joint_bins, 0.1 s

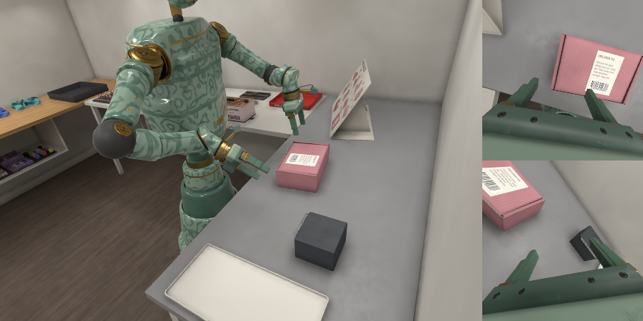R joints 60 68 -107 135 1 -72 65, 402 -247 157, 82 13 -56, 54 -51 67, 100. L joints 49 24 -59 107 86 -126 105, 449 98 156, 20 -2 -98, -5 -100 1, 90. Torso joints 382. Base. Camera 691 -937 671, -39 76 -52, 92 38 -13

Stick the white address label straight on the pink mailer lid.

128 128 128 128 128 128 128 231 125 140 133 137 128 133 121 232 128 128 128 128
